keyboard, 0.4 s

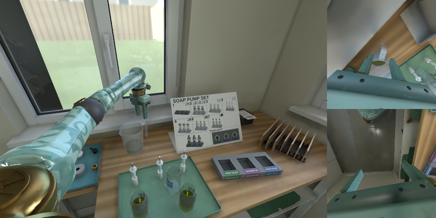R 447 347 81, 0 100 0, -45 0 90, 110. L -119 379 634, 3 100 -1, 76 -3 -65, 46. Base. Head 43 28. Camera 565, 0 48 88, 100 0 0

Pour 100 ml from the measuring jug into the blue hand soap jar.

L> d10 r2 w3 e1 j2
